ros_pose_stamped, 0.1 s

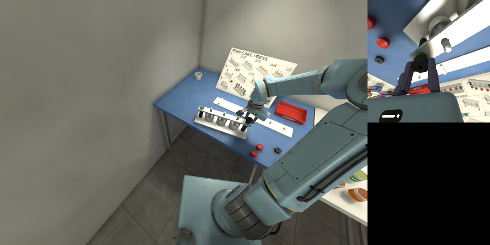R 487 -95 123, 1 -2 -100, 68 73 0, 31. Camera 14 195 637, 61 8 -79, 13 -99 0
pose: {position: {x: 0.4870, y: -0.0947, z: 0.1234}, orientation: {x: 0.367, y: 0.930, z: -0.006, w: 0.009}}
gripper: {position: 0.0305}

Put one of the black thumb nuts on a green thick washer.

pose: {position: {x: 0.4906, y: -0.1018, z: 0.1199}, orientation: {x: 0.591, y: 0.806, z: -0.012, w: 0.010}}
gripper: {position: 0.0000}
